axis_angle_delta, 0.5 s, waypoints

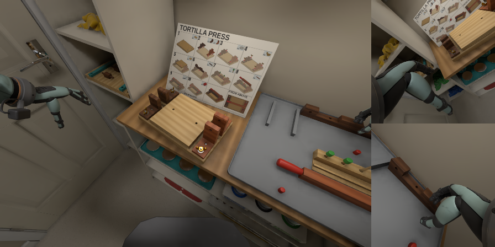R 469 -623 81, -2 0 -100, 87 -49 -2, 42, tips 13 12 104, 20 67 105, 6 67 105. L 435 341 176, 1 -1 -100, -94 35 -1, 81, tips 13 10 103, 20 -88 105, 5 -90 105. Base. Camera 142 4 507, 61 1 -79, 1 -100 0

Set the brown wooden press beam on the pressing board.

right position: -0.3 -0.5 -0.2; rotation: 0.88 -0.46 -0.09 0.2; gripper: 4.2; thumb: 0.0 0.0 0.0; index: 0.0 0.0 0.0; middle: 0.0 0.0 0.0
left position: -0.3 -0.5 0.3; rotation: 0.74 -0.64 -0.21 0.2; thumb: 0.0 0.0 0.0; index: -0.1 -0.1 0.0; middle: 0.0 0.1 0.0
base: 0.0 0.0 0.0
